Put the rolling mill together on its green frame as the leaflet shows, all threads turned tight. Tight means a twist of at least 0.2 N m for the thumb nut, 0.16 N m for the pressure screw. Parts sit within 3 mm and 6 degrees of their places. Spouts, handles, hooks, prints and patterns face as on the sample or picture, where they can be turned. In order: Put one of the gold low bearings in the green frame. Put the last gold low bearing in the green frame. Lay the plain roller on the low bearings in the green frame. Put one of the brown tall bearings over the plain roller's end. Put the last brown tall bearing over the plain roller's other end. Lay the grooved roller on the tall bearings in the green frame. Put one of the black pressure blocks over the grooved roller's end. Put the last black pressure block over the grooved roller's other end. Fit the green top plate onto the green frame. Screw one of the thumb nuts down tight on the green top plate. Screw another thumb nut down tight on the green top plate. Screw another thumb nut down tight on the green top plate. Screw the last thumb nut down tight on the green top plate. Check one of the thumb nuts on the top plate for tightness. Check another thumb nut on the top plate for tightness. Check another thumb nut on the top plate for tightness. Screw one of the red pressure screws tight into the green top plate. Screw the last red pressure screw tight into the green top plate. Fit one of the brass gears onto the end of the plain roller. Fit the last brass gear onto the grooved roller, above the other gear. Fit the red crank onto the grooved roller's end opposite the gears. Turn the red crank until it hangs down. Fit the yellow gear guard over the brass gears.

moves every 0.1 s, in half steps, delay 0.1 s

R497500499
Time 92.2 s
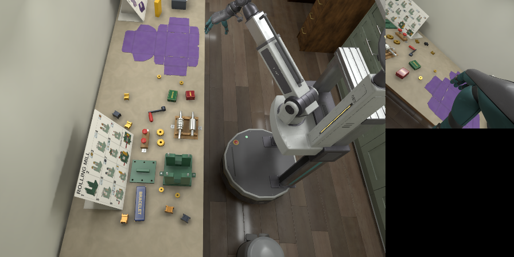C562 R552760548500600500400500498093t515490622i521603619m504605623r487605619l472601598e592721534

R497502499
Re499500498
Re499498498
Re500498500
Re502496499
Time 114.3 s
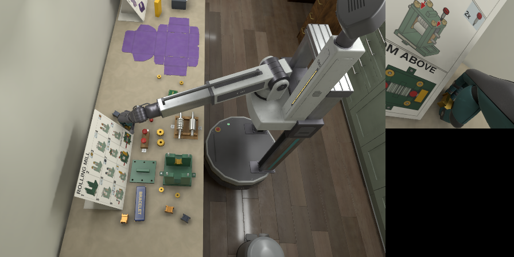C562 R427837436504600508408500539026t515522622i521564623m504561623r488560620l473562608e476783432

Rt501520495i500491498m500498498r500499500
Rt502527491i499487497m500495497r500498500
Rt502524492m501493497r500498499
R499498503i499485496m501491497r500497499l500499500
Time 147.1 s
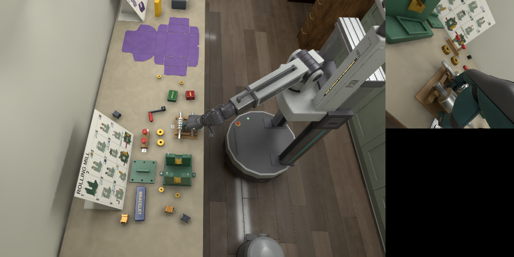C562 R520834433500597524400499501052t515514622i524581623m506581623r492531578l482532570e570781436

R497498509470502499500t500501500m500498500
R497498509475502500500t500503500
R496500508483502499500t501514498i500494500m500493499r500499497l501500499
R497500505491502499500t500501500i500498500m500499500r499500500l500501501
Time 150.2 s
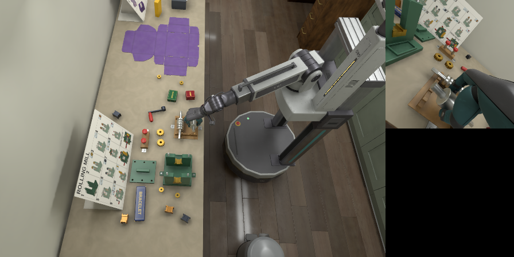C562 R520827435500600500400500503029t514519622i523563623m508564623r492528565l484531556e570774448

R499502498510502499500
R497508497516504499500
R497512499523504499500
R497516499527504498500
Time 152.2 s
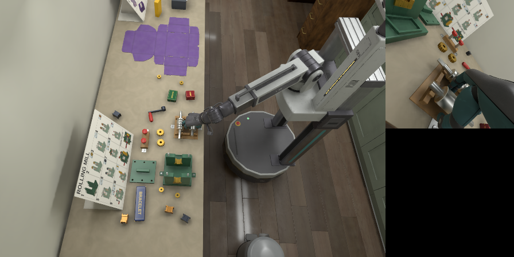C562 R520834436502598522400501506054t515511622i523579623m507580623r492529572l483531563e568780437

R501498508492496501500t500503500m499501500r500501503l500501506
hold
Rr500501502
Rr500501501l500501502
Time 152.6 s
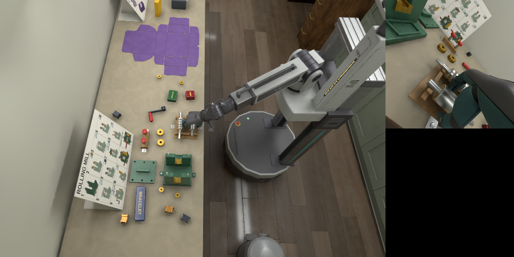C562 R520834437501599517400500504053t515514622i523582623m506582623r492531578l482532569e570780441

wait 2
Rt500502500i500497500m500497500
Rt500504500i500495500m500495500
Rm500495500
Rt500503500i500495500m500495500
Ri500495500m500495500
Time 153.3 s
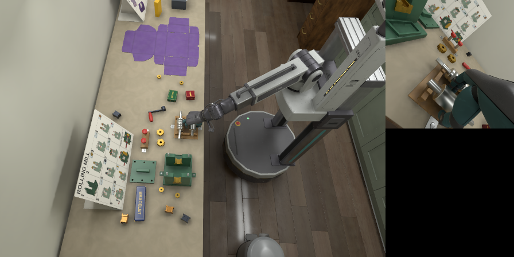C562 R520834436501598517400500504046t515517622i523577623m506577623r492531578l482532570e570780441

Ri500495500m500495500
Rt500502500i500495500m500495500
Rt500503500i501495500m500495500
Rt500504500i501495500m500495500
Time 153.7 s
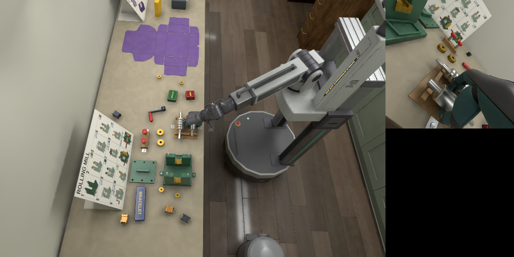C562 R520834436501598517400500504038t515518622i523571623m506571623r492531578l482532570e570780441

Rt500499500i500495500m500499500
Rt501514497i499493499m500493498r500500498l500500499
Rt503530490i498486496m499486494r500499496l501499497
Rt504540483i497480494m499480491r500499496l502499496
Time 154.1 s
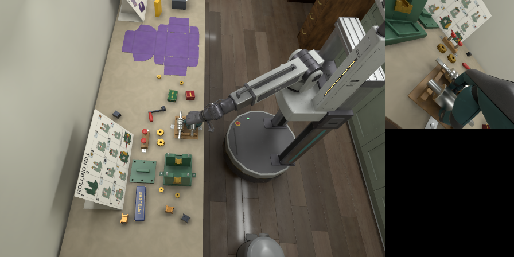C562 R520834437501598517400500504033t515520622i524568623m506568623r492531577l482532569e570780441

R499498503r500499496l502499496
R499494503t504540483i497480494m499480491r500499496l502499496
R499490503r500499496l501499496
R499480503r500499496l501499496
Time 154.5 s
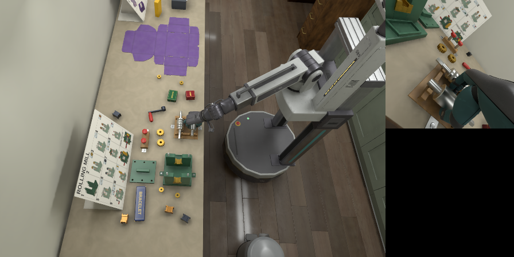C562 R520834437501598517400500504031t515521622i523567623m506567623r492530573l484530564e570780441

R499466503r500499496
R498462501r500499496l500500498
R500462500r500499496l500500498
R500472500
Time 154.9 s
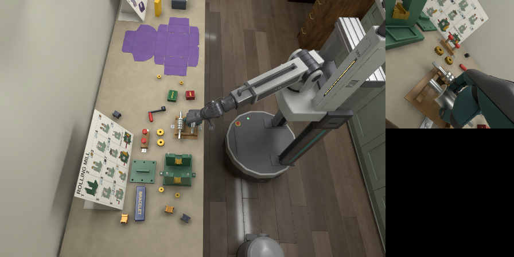C562 R520829437501599517400500504031t515521622i522567623m506567623r492529569l484530560e570776442

Rr500500496l500501499
hold
hold
R499494503
Rr500500497l501500499
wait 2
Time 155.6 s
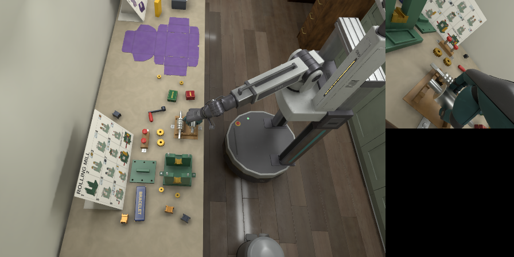C562 R520826437501599517400500504031t515521622i522567623m506567623r492528565l483531557e570773442

R500488500
R500478500
R499468498
R498458494501500502500
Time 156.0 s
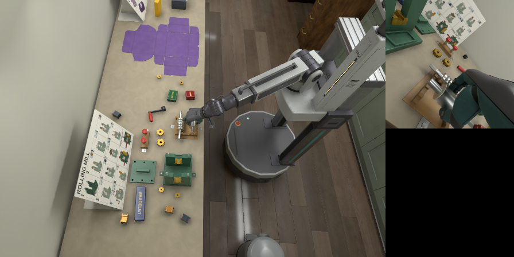C562 R520824436501599517400500504031t515521622i522567623m506567623r492528564l483531556e570772441

R496448489
R494438483501500504500
R491430473501500504500
R491424465500498506500
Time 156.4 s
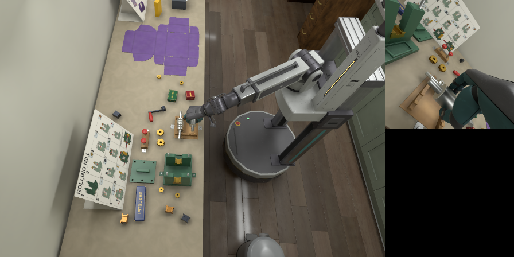C562 R519813433499598518400498504031t515521622i522567623m506567623r492528564l483531556e570765439

R488426456
R486430450501500504500
R483438440502500506500
R481444435502500506500
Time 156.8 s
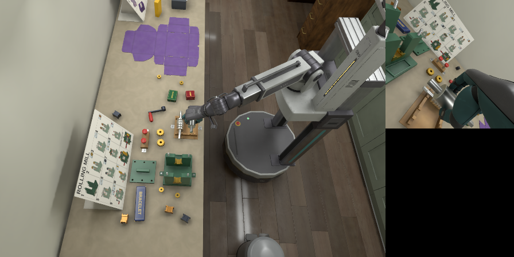C562 R516799423495598518400494503031t515521622i522567623m506567622r492528564l483531556e568754431

R481450428502500506500
R480454427499500504500t503540482i499480494m500480492
R479462425499498504500
R478466421500498506500
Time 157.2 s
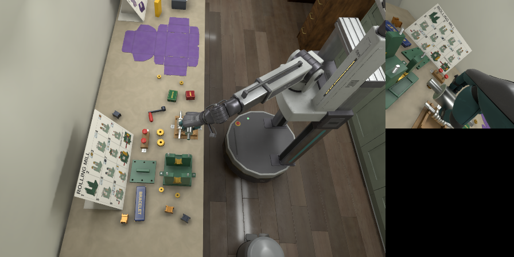C562 R512790408491598519400491503031t515521622i524567623m507568623r492528564l483531556e565746417

R478472419500500506500
R478476419499500504500
R478482419501498504500
R478488419502498506500
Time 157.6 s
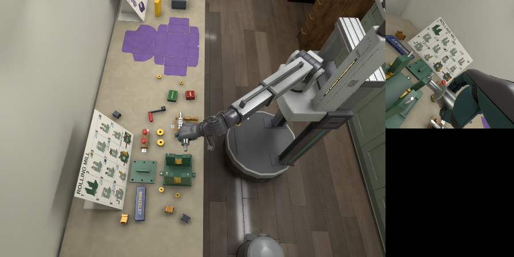C562 R507785390488597520401487503031t514521622i525566623m508568623r492528564l483531556e561743401

R478498421500500506500
R480506427500500506500
R483510436
R487512447499498504500t506540482m497479490
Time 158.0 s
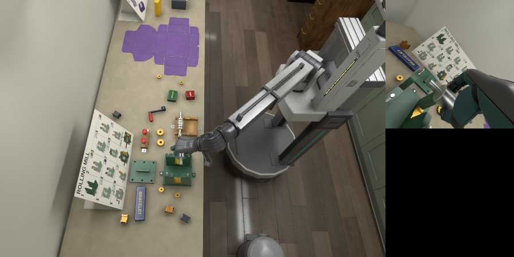C562 R502786373484596521402483502031t514521622i525566623m508568623r492528564l483531556e557744385

R489514461
R493514473499500503500
R495512485
R498508492501500502500
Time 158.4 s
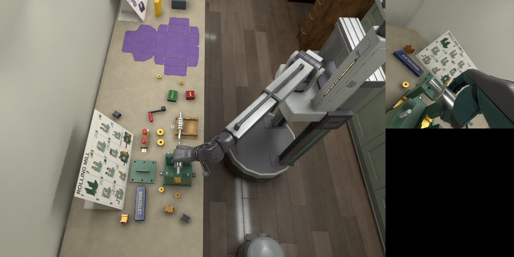C562 R500791365482596521402481502031t515521622i525566623m507567623r492528564l483531556e555748376

R499502498
hold
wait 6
R501492502
hold
